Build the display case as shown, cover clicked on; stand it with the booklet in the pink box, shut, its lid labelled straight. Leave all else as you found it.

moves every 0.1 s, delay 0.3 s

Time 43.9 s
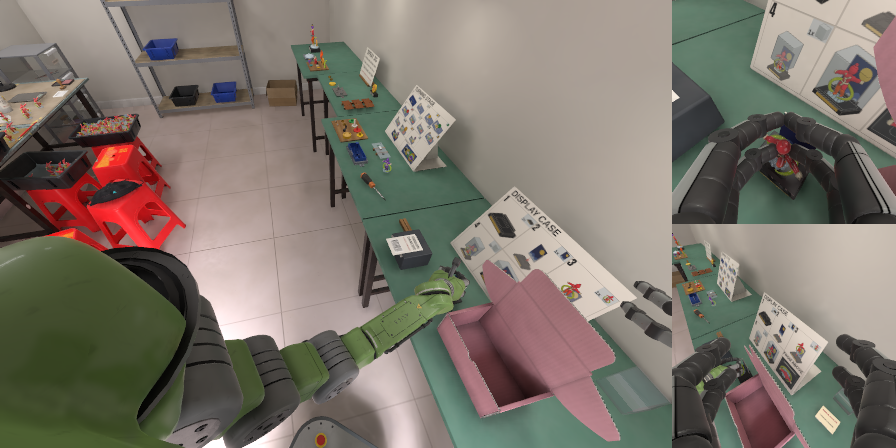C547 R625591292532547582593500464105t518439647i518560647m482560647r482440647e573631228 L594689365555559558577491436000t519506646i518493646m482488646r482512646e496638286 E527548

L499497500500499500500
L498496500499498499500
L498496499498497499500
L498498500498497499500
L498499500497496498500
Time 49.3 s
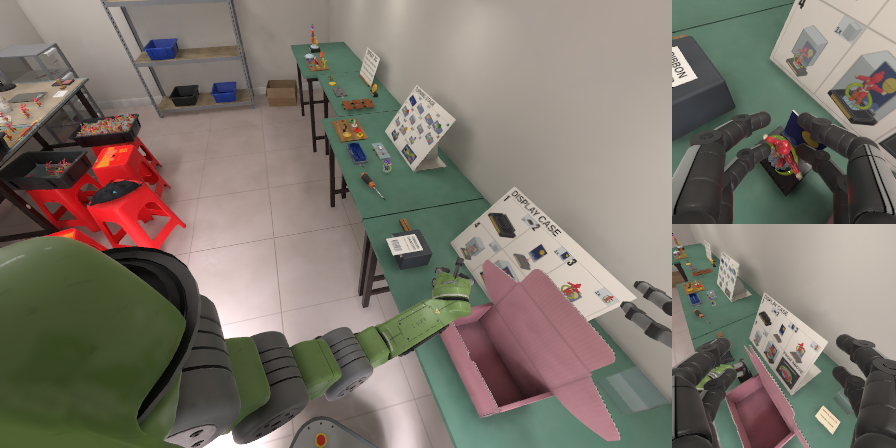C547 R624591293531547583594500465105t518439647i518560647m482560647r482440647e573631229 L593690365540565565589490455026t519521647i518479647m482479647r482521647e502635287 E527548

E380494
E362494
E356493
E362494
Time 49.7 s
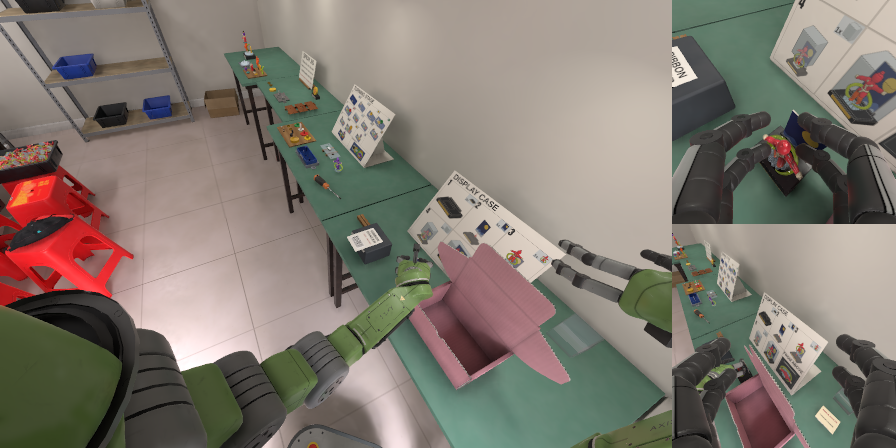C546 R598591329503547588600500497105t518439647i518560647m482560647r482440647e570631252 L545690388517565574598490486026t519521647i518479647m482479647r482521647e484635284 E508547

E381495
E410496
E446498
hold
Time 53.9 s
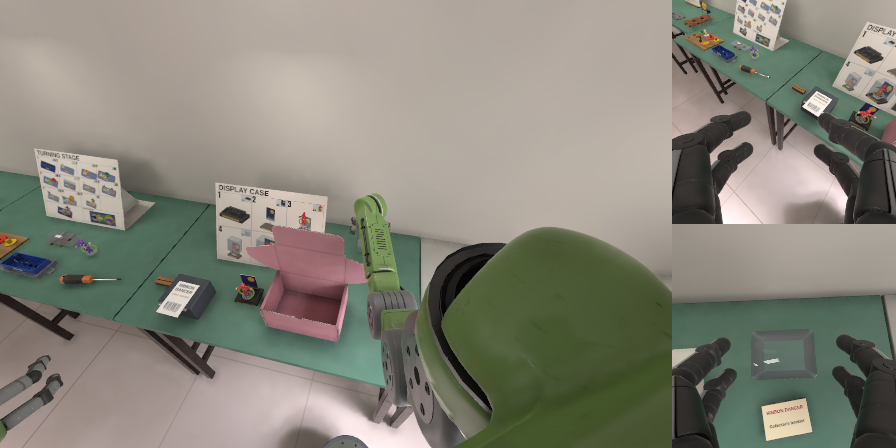C544 R532682425511587549597500478105t518439647i518560647m482560647r482440647e530634317 L373621280465558574590500543066t519541647i518459647m482459647r482541647e446639214 E463545

hold
R500506499
R499513500
R500516500
R500515500
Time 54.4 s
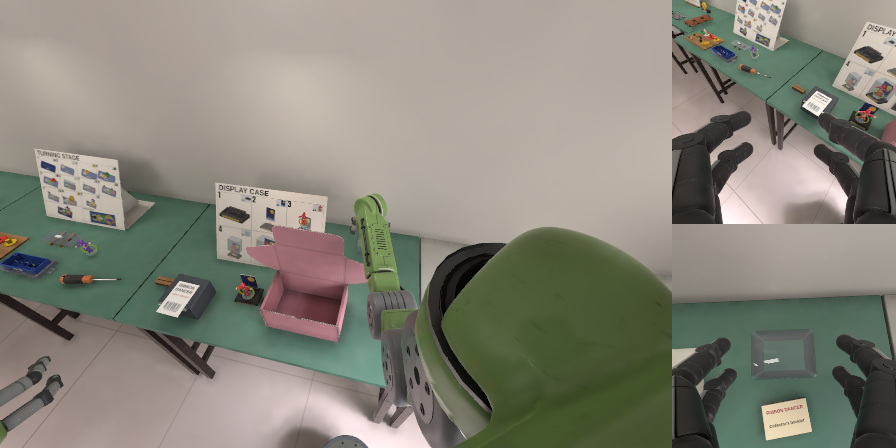C544 R532682425511586549597500478105t518439647i518560647m482560647r482440647e530634317 L373621280465558574590500543066t519541647i518459647m482459647r482541647e447639214 E463545

R501514501
R501514501
R501513501
R500511500
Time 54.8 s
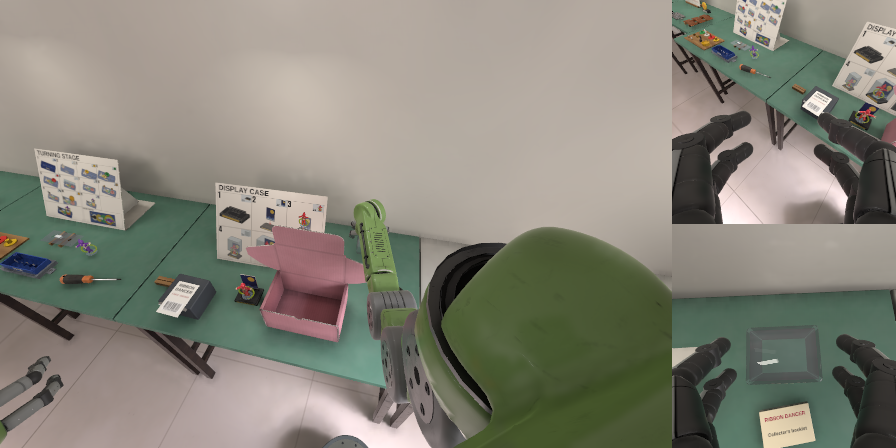C544 R531690425511587549597500478105t518439647i518560647m482560647r482440647e530634318 L373621280465558574590500543066t519541647i518459647m482459647r482541647e447639214 E463545

R500505500
hold
hold
Rt500505500i500499499m500499499r500501499
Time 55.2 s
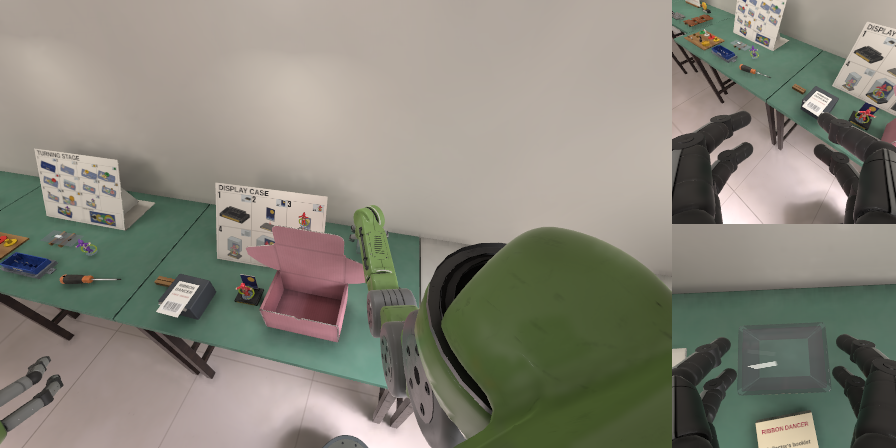C544 R532695426511587549597500478105t518439647i518560647m482560647r482440647e530634319 L373621280465558574590500543066t519541647i518459647m482459647r482541647e447639214 E463545

Rt500507500i500497499m500497499r500504499
Ri500496500m500496500
Ri500495500m500495500r500505500
Ri500494500m500494500r500506500
Rr500506500
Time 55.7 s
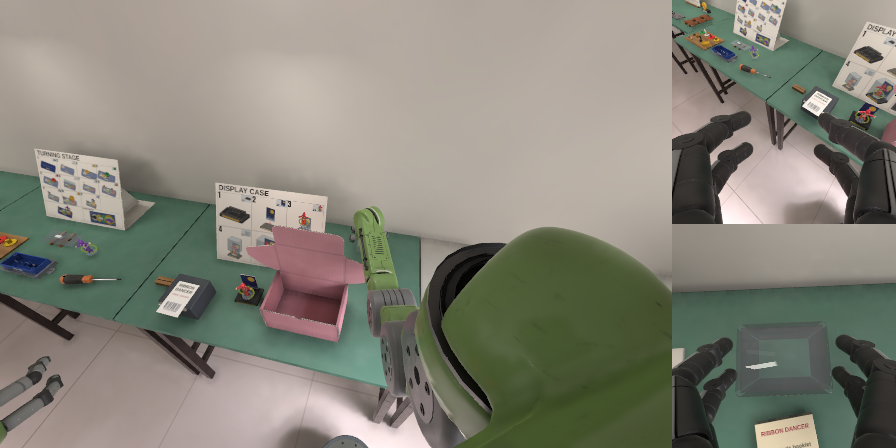C544 R532695426511587549597500478097t518445647i518558646m482558646r482442646e530634319 L373621280465558574590500543066t519541647i518459647m482459647r482541647e447639214 E463545

Rt500501500i500495500m500495500r500506500
Rt500502500i500494500m500494500r500506500
Rt500503500r500506500
Rt500504500i500495500m500495500r500506500
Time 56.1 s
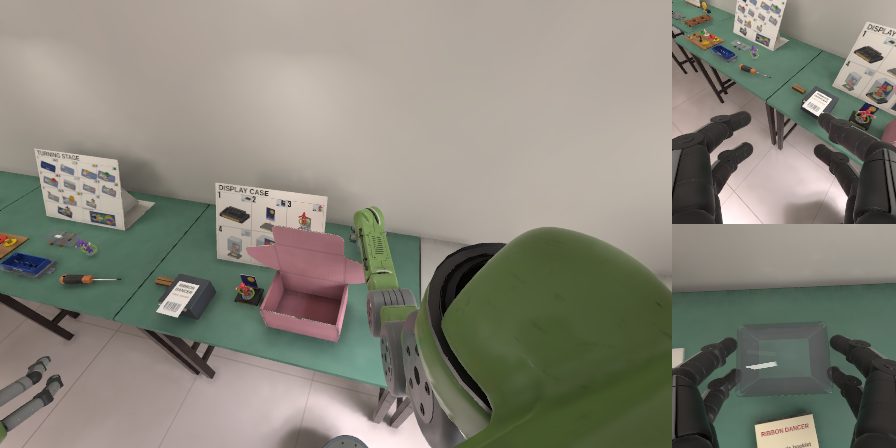C544 R532695426511587549597500478090t518446647i518552646m482552646r482449646e530634319 L373621280465558574590500543066t519541647i518459647m482459647r482541647e447639214 E463545

Rt500504500i500499500m500500501r500501500
Rt500504500m500500501
Rt500500501i500498500m500497500r500503500
Rt500515499i500474498m500473497r500526498
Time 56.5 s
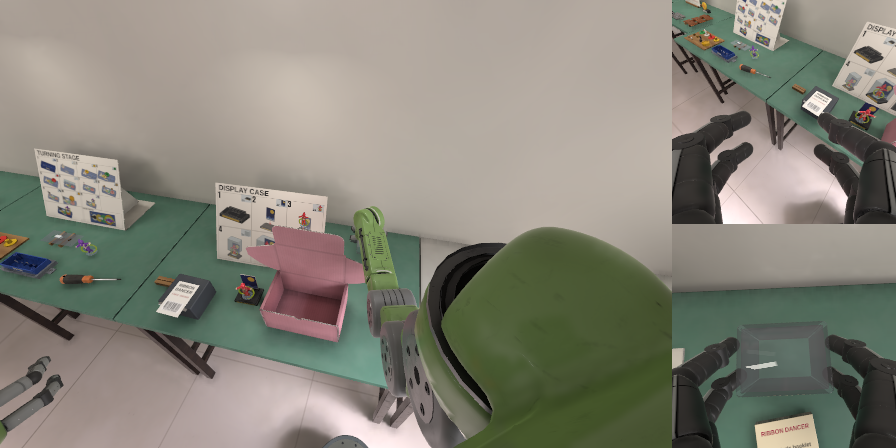C544 R532695426511587549597500478082t518450647i518548646m482549646r482452646e530634319 L373621280465558574590500543066t519541647i518459647m482459647r482541647e447639214 E463545

Rt500532495i500452489m500451488r500547489
Rt500543488i500440477m500440477r500561477
Ri500441478m500441478
Rt500542489
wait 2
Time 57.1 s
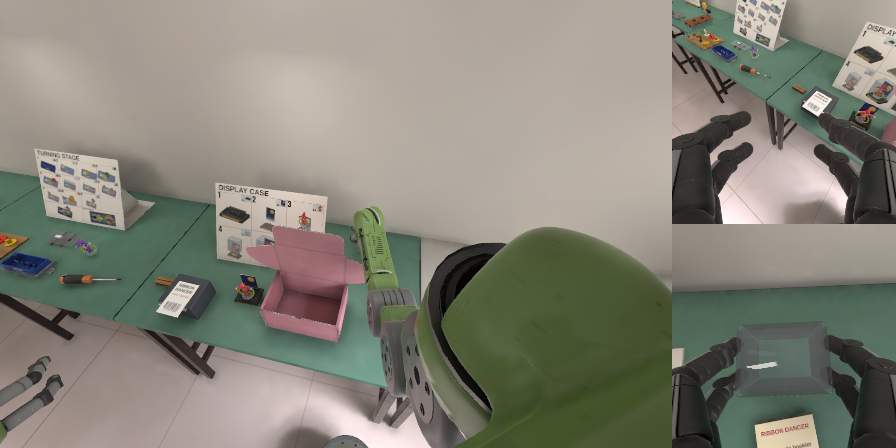C544 R532695426511587549597500478077t518453646i518546646m482547647r482454646e530634319 L373621280465558574590500543066t519541647i518459647m482459647r482541647e447639214 E463545

R500491499
R501481498500499500500
R503471494501497500500
R506463490503495501500
R509456484506493502500
R511452479508491502500
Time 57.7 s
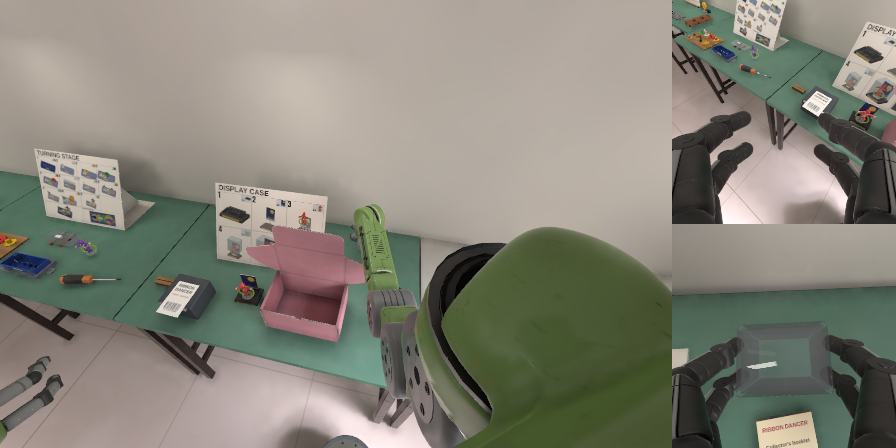C544 R532690425510586549598500479077t518453646i518546646m482547647r482454646e531634317 L373621280465558574590500543066t519541647i518459647m482459647r482541647e447639214 E463545

R512451475508490501500
R511451473508491501500
R510451472508491501500
R510453471508491500500
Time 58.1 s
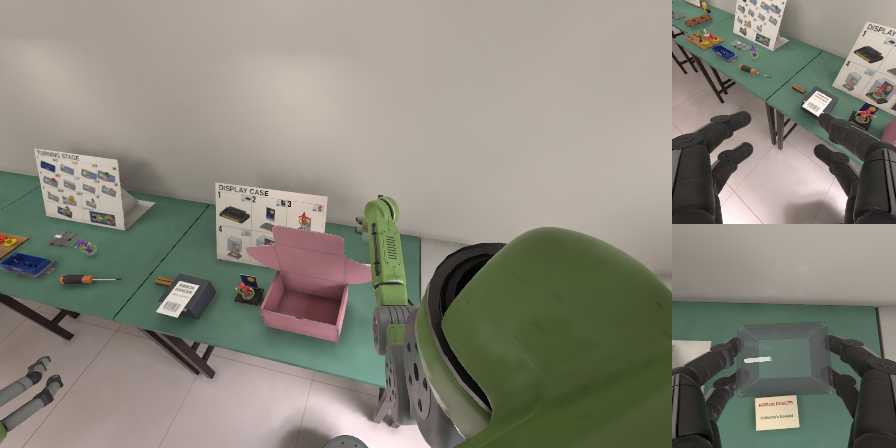C544 R536672419502581558599504490077t518453646i518546646m482547647r482454646e534638306 L373621280465558574590500543066t519541647i518459647m482459647r482541647e447639214 E463545

R510453469508491500500
R510454468508491500500
R511454468509491499500
R511455468509490499500
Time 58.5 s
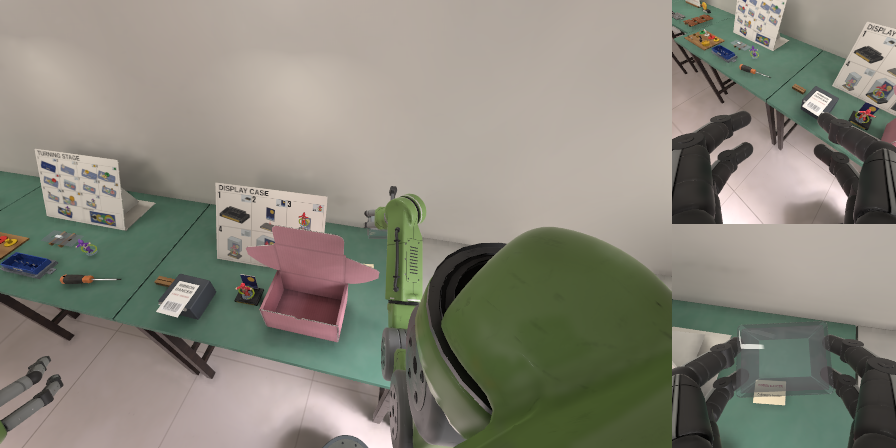C544 R540651407494574567600505504077t518453646i518546646m482547647r482454646e537640295 L373621280465558574590500543066t519541647i518459647m482459647r482541647e446639214 E463545

R511457468508490500500
R510461470508490500500
R508469477507492499500
R506478484504494499500
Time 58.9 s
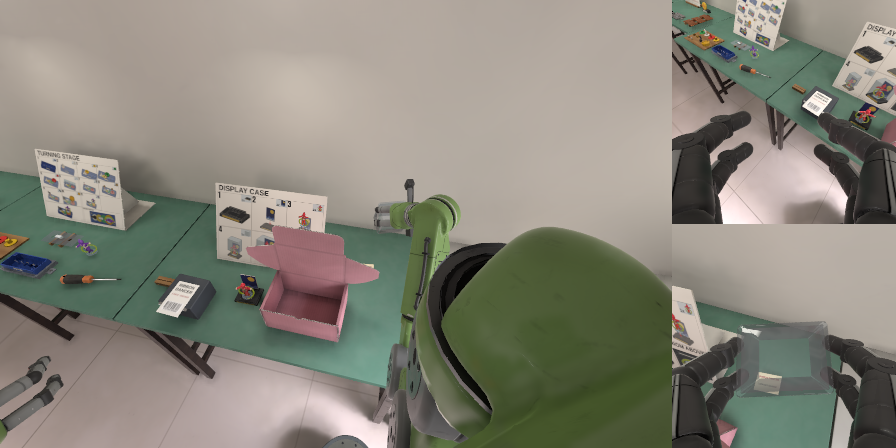C544 R544631394484564575598503519077t518453646i518546646m482547647r482454646e539639288 L373621280465558574590500543066t519541647i518459647m482459647r482541647e446639214 E463545

R503489491502496500500
R501496497
hold
hold
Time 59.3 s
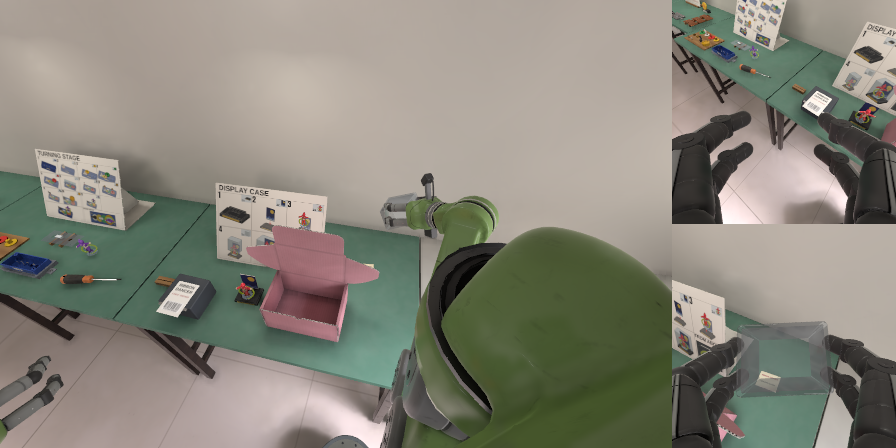C544 R547619385477558578596499529077t518453646i518546646m482547647r482454646e540637286 L373621281465558574590500543066t519541647i518459647m482459647r482541647e446639214 E463545

hold
B501505497
B503513492
B505523487
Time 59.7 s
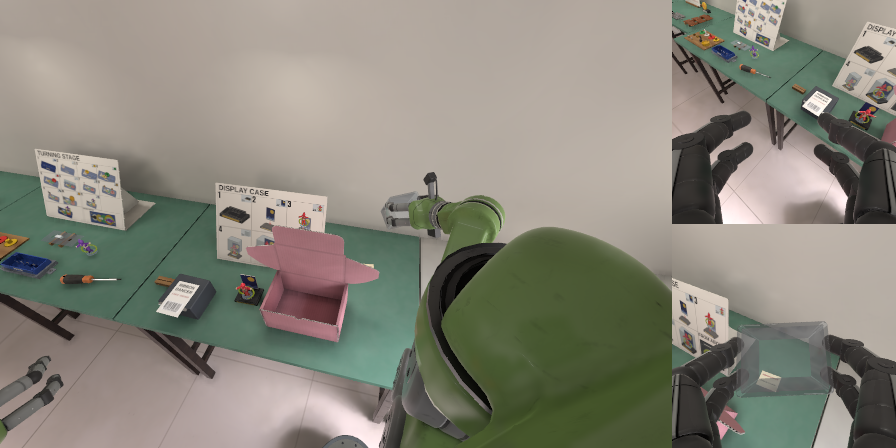C544 R547619385476558578595500530077t518453646i518546646m482547647r482454646e540637286 L373621280465558574590500543066t519541647i518459647m482459647r482541647e446639214 E463545

B506532482
B508540478
B510547473
R499499498 B512553470
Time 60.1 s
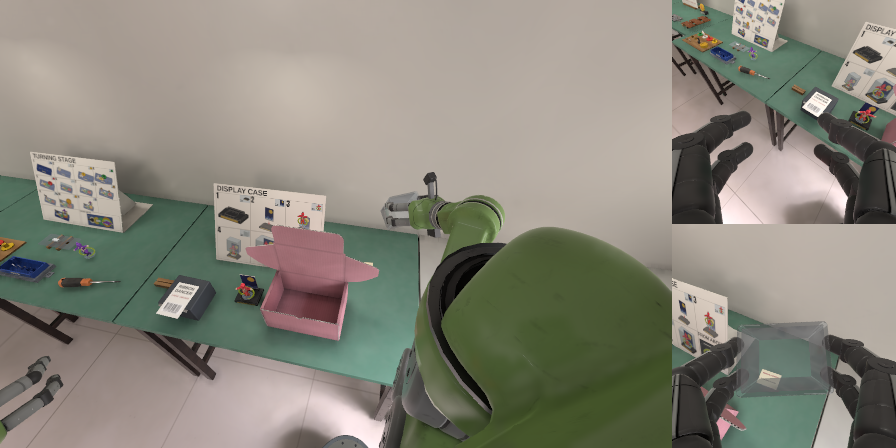C544 R546620385476558578595500530077t518453646i518546646m482547647r482454646e537637283 L372621280465558574590501543066t519541647i518459647m482459647r482541647e442639212 E463545

B513558467
B514561465
B514563464
B515563464
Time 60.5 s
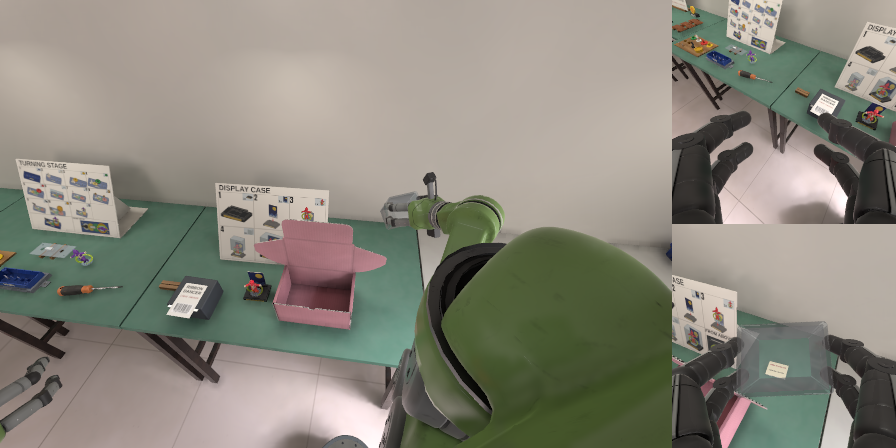C544 R547619385476558578595500530077t518453646i518546646m482547647r482454646e537637284 L373621280465558574590500543066t519541647i518459647m482459647r482541647e443639214 E463545

B515562464
B514560466
B512557468
B511551471
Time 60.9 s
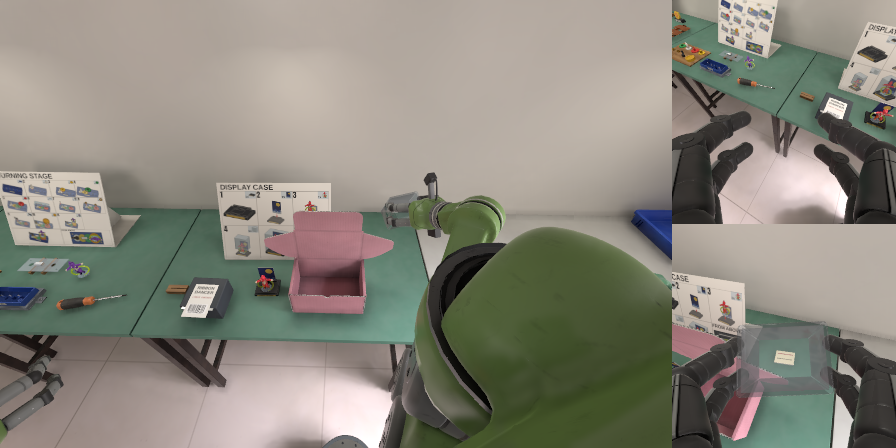C544 R547619385476557578595500530077t518453646i518546646m482547647r482454646e538637285 L373621281465558574590500543066t519541647i518459647m482459647r482541647e443639214 E463545

B510544474
B508537478
B506529483
B504520488
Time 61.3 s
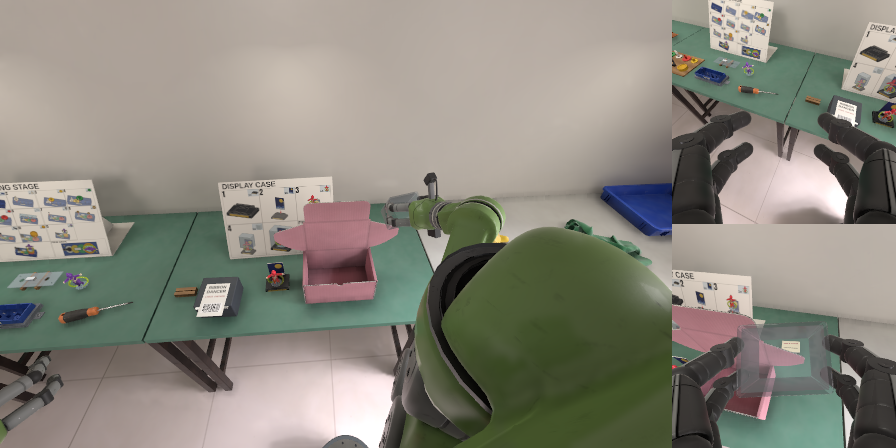C544 R547619385476557578596499530077t518453646i518546646m482547647r482454646e540637285 L373622281465558574590500543066t519541647i518459647m482459647r482541647e445639215 E463545

B502511494
hold
hold
hold
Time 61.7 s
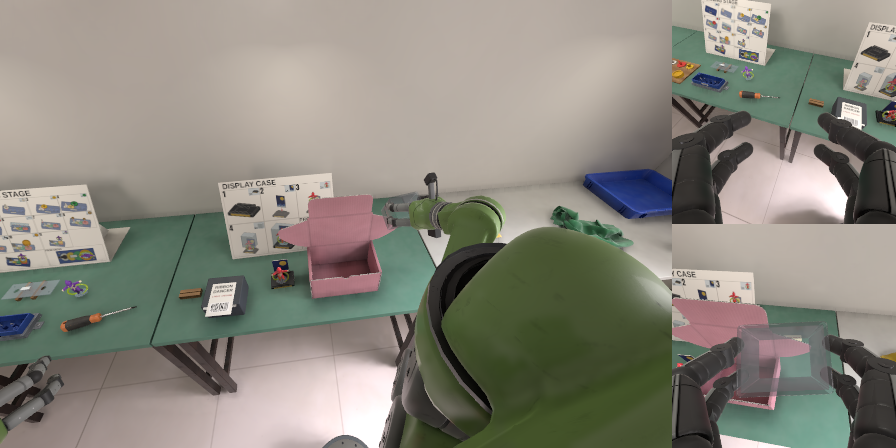C544 R548619385476558578596499530077t518453646i518546646m482547647r482454646e542637286 L374622281465558574590500543066t519541647i518459647m482459647r482541647e448639215 E463545

hold
hold
hold
hold
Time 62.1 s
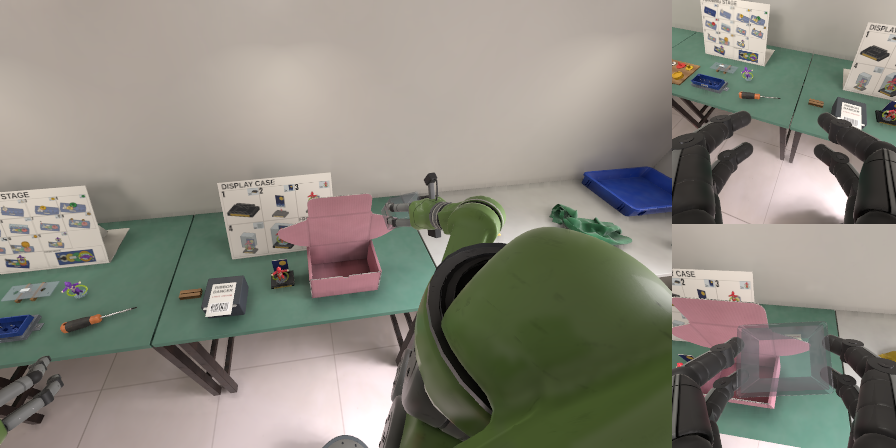C544 R547620385476558578596500530077t518453646i518546646m482547647r482454646e540637286 L373621280465558574590500543066t519541647i518459647m482459647r482541647e446639214 E463545

hold
hold
R492503499499500499500
R480507499498499498500
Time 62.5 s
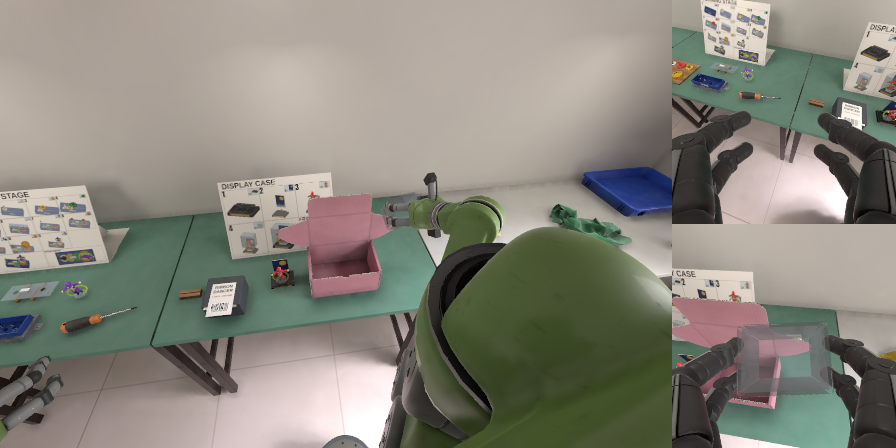C544 R547619385476558578595500530077t518453646i518546646m482547647r482454646e541637286 L373622281465558574590500543066t519541647i518459647m482459647r482541647e447639214 E463545

R466512498497499496500
R456516498497499495500
R451519497496499496500
R450518497495499497500
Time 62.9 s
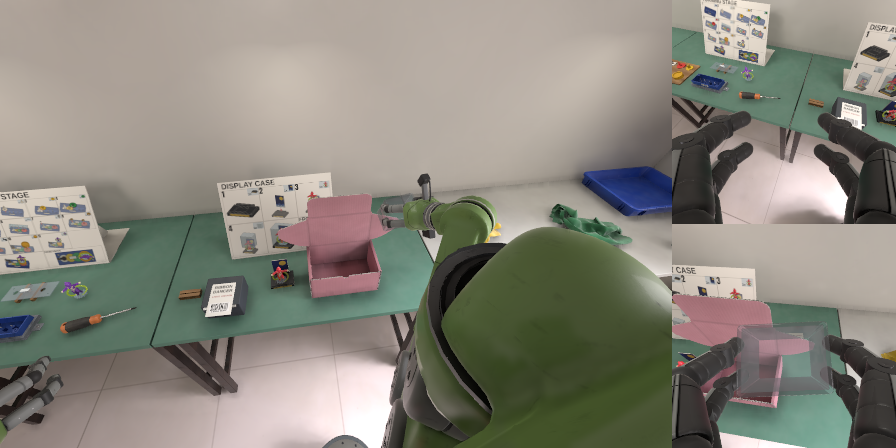C544 R539623385477561576595497530077t518453646i518546646m482547647r482454646e537638284 L373621280465558574590500543066t519541647i518459647m482459647r482541647e446639214 E463545

R450519497494500498500
R450519497494501499500
R450518497494501499500
R449519497493501500500e489500510
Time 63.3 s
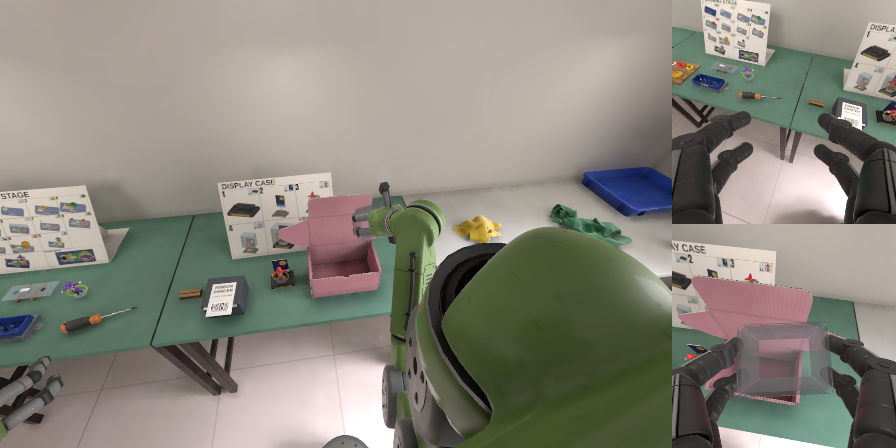C544 R520630384480566572595494531077t518453646i518546646m482547647r482454646e533639281 L373622281465558574590500543066t519541647i518459647m482459647r482541647e447639214 E463545

R449519498493501501500e487500513
R450519498493501501500e485498514
R450519499493502501500e483496515
R451520500493502501500e480495516
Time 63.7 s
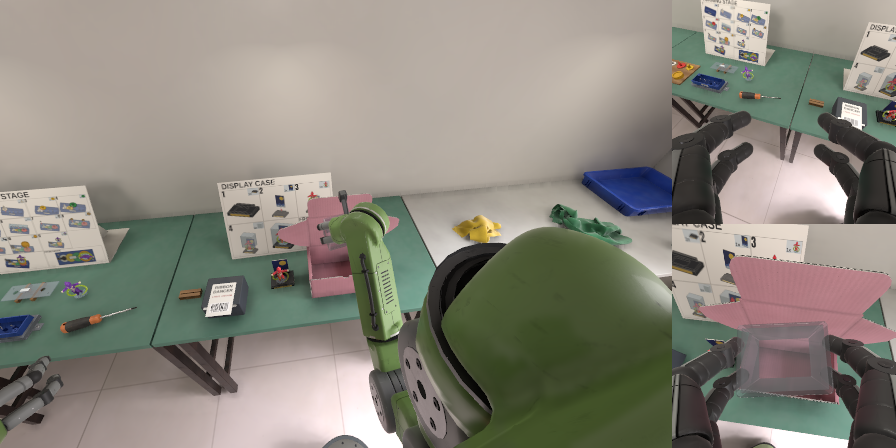C544 R498639383483574566596496529077t518453646i518546646m482547647r482454646e528639285 L373621280465558574590500543066t519541647i518459647m482459647r482541647e446639214 E463545

R451521501493502501500e478494517
R452522503493503501500e476493518
R454524507493504501500e474492520
R456526511494504501500e473491521
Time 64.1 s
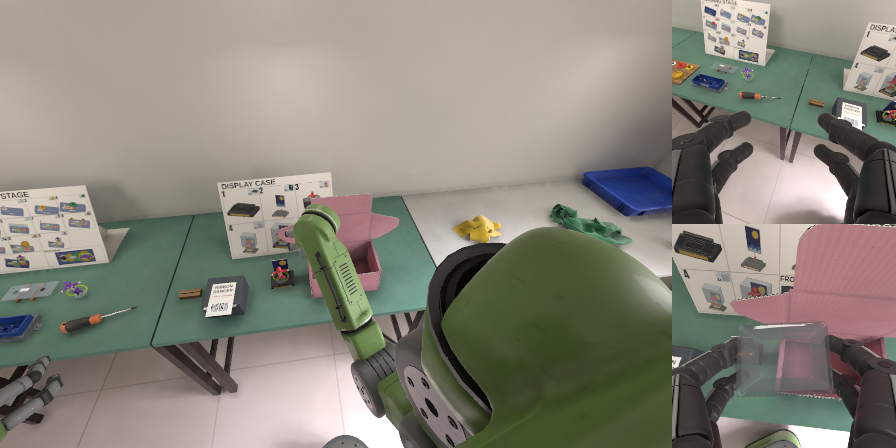C544 R476648383485580558596499526077t518453646i518546646m482547647r482454646e520637292 L373621280465558574590500543066t519541647i518459647m482459647r482541647e447639214 E463545

R464527515496504500500e476491519
R474526516498503499500e481492517
R487522511499502499500e489498511 Le499499500
R497517504
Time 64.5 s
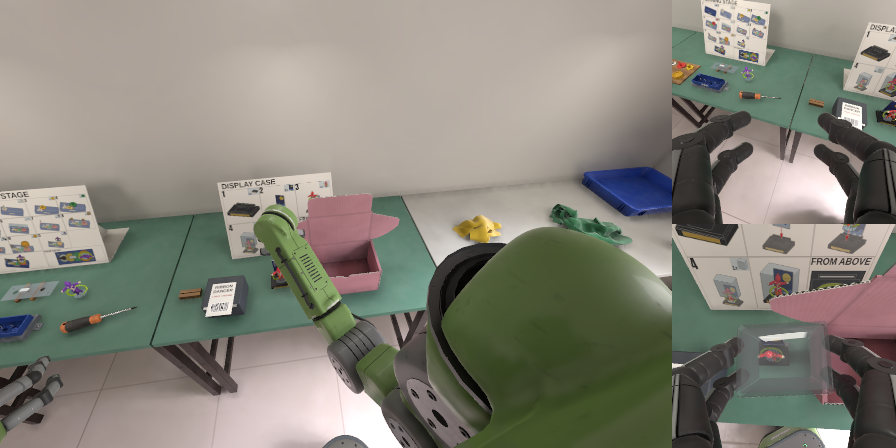C544 R456660386489585551598501520077t518453646i518546646m482547647r482454646e509633300 L373621280465558574590500543066t519541647i518459647m482459647r482541647e447639214 E463545

R502509500
R503502500
hold
hold
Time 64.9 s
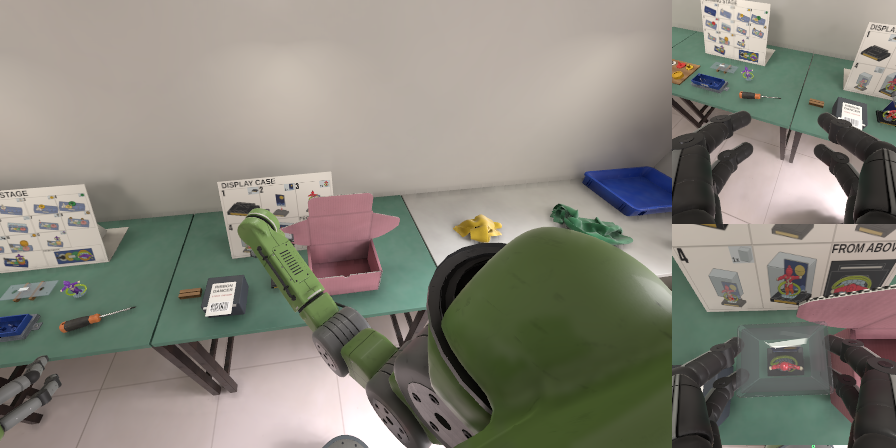C544 R451668390492587549599500517077t518453646i518546646m482547647r482454646e506632302 L373621280465558574590500543066t519541647i518459647m482459647r482541647e447638214 E463545

hold
hold
R501499499
hold
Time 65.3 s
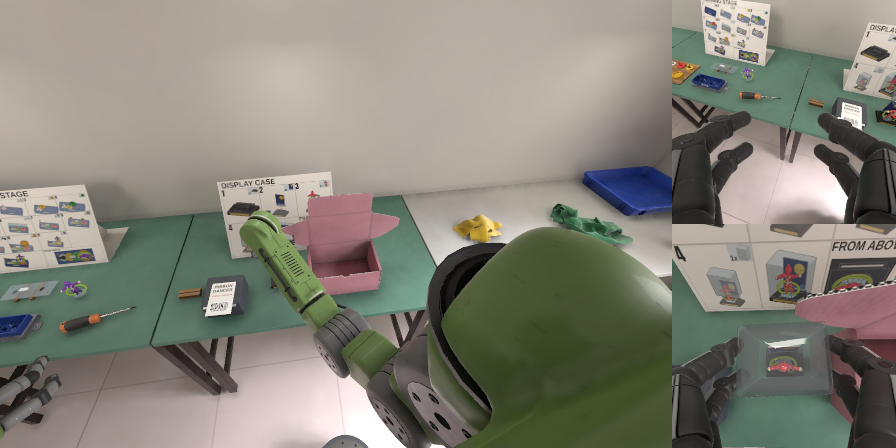C544 R451669390491586550598500517077t518453646i518546646m482547647r482454646e506632303 L373621280465558574590500543066t519541647i518459647m482459647r482541647e447638214 E463545

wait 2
R500504499
R499510498499500501500
R500513498
R501514499
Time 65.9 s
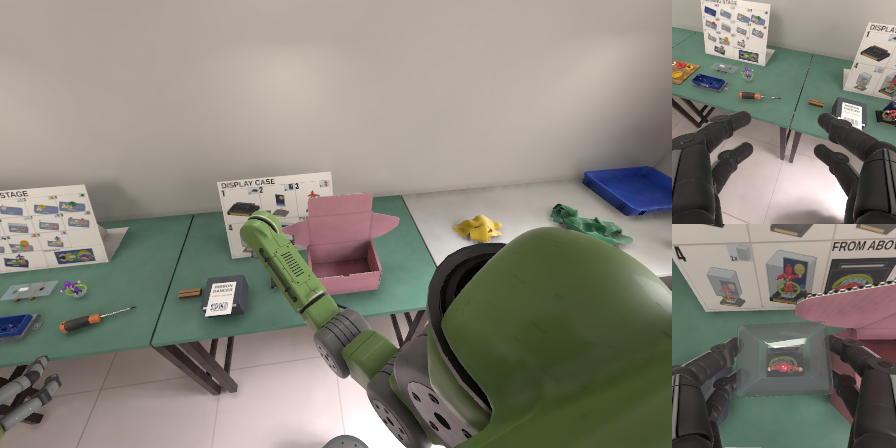C544 R451669390491586550598500517077t518453646i518546646m482547647r482454646e506633303 L373621280465558574590500543066t519541647i518459647m482459647r482541647e447638214 E463545

R501516498
R501516497
R501516497
R501517497
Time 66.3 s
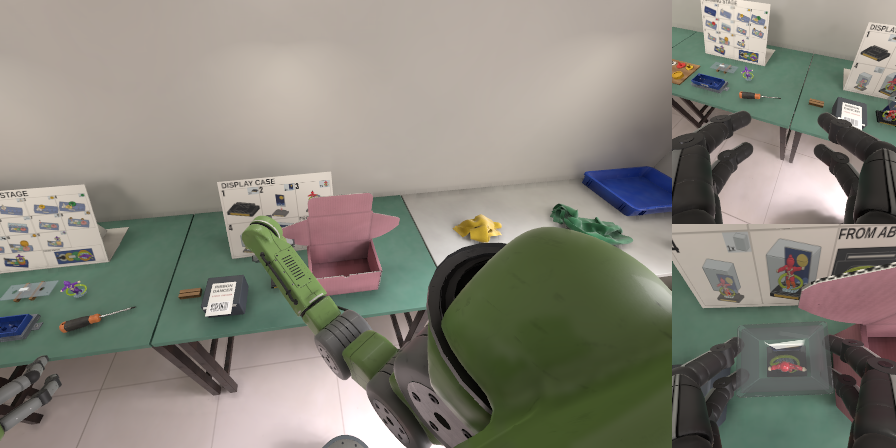C544 R451675390491587549598501517077t518453646i518546646m482547647r482454646e507634302 L373621280465558574590500543066t519541647i518459647m482459647r482541647e447638214 E463545

R500515498501500499500
R500513498501500498500
R499511498501500498500
R498509498501500498500
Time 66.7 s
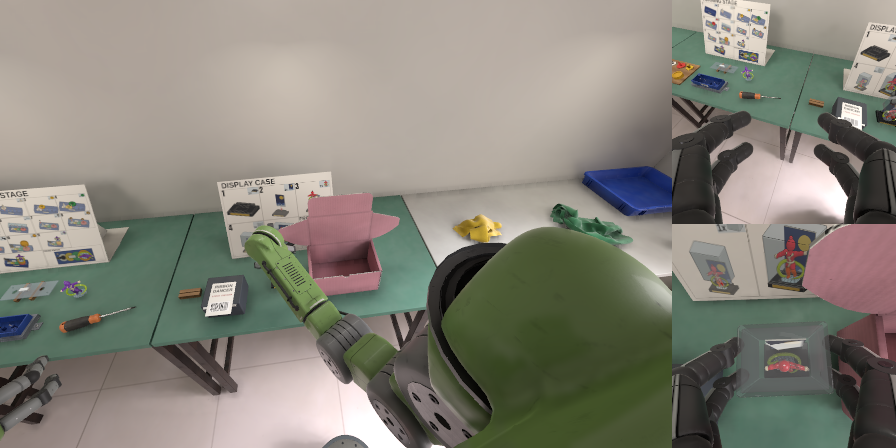C544 R451683389491587549598501517077t518453646i518546646m482547647r482454646e507635301 L373621280465558574590500543066t519541647i518459647m482459647r482541647e447638214 E463545

R499507498500500498500
R499505498500500498500
R499503499
R500504499
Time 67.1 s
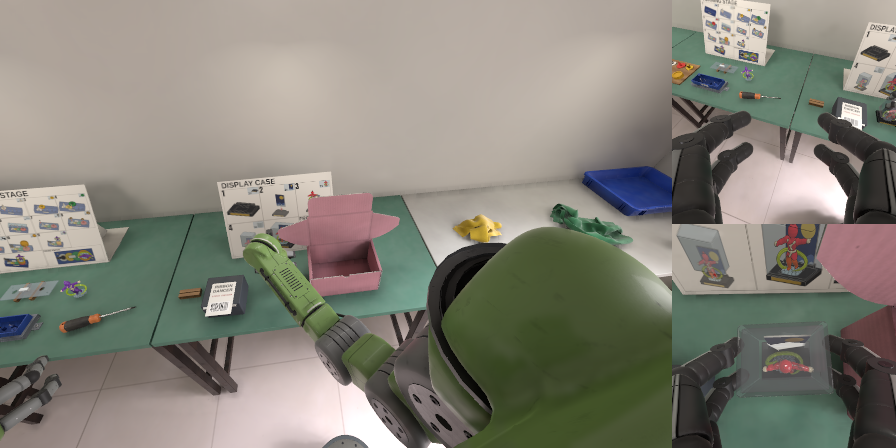C544 R450688389494587550598497517077t518453646i518546646m482547647r482454646e506636301 L373621280465558574590500543066t519541647i518459647m482459647r482541647e447638214 E463545

R501503498
R502502496
R502500495
R502499495
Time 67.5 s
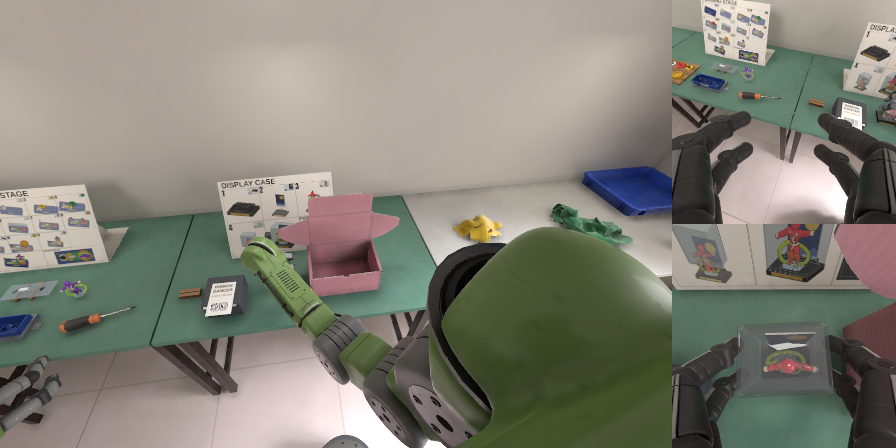C544 R450690388495587550598495517077t518453646i518546646m482547647r482454646e506636301 L373621280465558574590500543066t519541647i518459647m482459647r482541647e447638214 E463545

R501500497
R501501499
R501501500
R502501500
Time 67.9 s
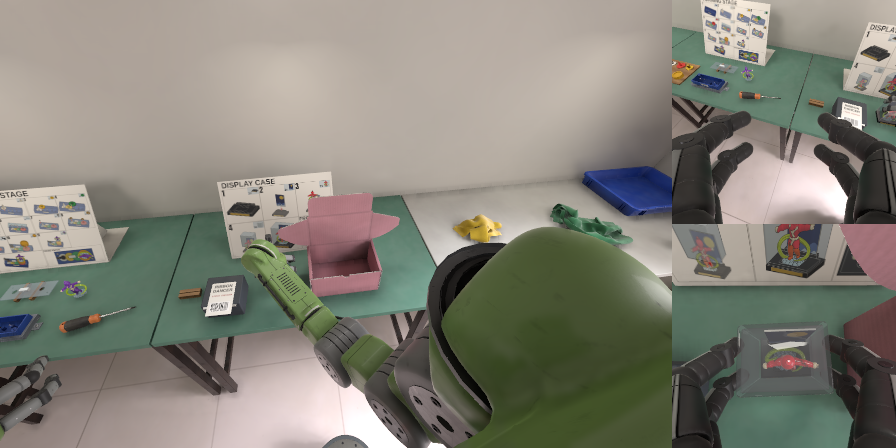C544 R450690387495587550598496517077t518453646i518546646m482547647r482454646e506636300 L373621280465558574590500543066t519541647i518459647m482459647r482541647e447638214 E463545

R502500500
R503500500
R503499500
R503499500
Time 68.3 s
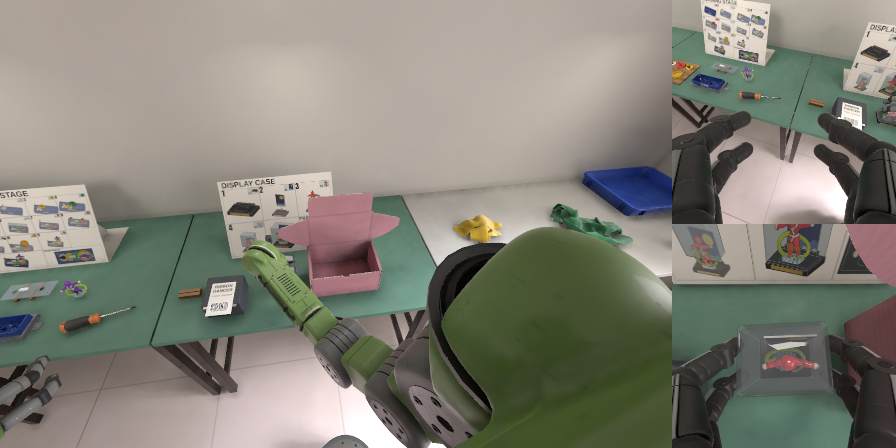C544 R450691387495587550598495517077t518453646i518546646m482547647r482454646e506636300 L373621280465558574590500543066t519541647i518459647m482459647r482541647e447638214 E463545

R503499500500500501500
R504500500500500503500
R504501500500500504500
R504501500499500503500
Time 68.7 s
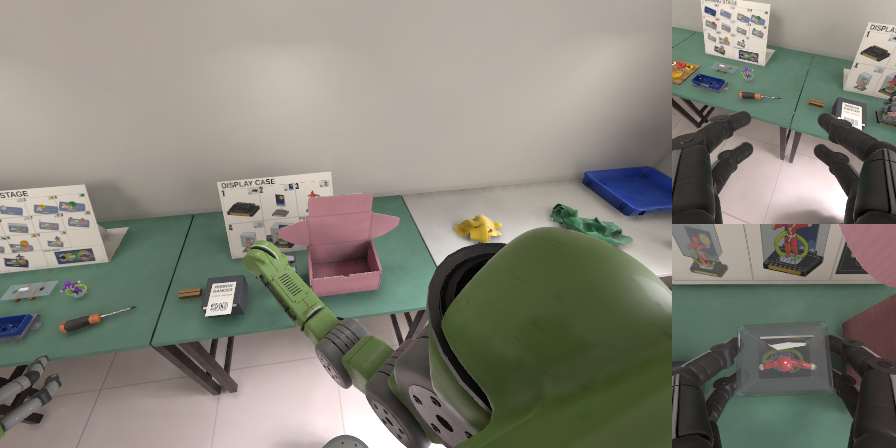C544 R451691387495587550598496517077t518453646i518546646m482547647r482454646e507637299 L373621280465558574590500543066t519541647i518459647m482459647r482541647e447638214 E463545

hold
R501500499500500501500
hold
hold
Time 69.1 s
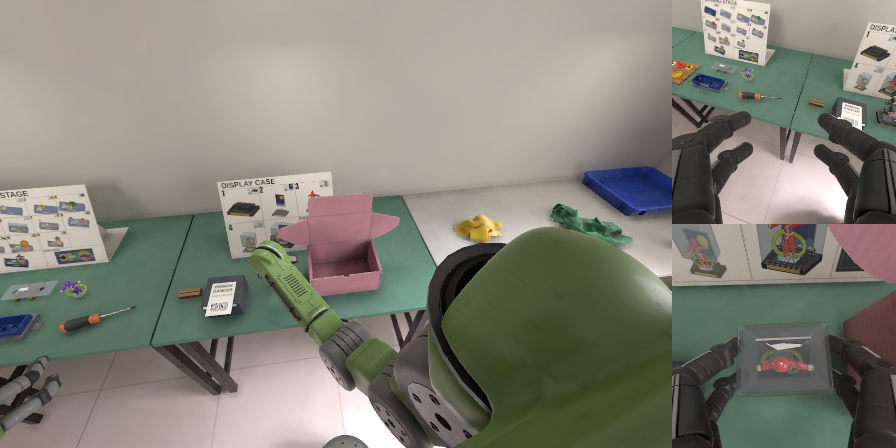C544 R452692388491587549598500517077t518453646i518546646m482547647r482454646e509637299 L373621280465558574590500543066t519541647i518459647m482459647r482541647e447638214 E463545

hold
R501502499
R501505499
R501507499
R501509499
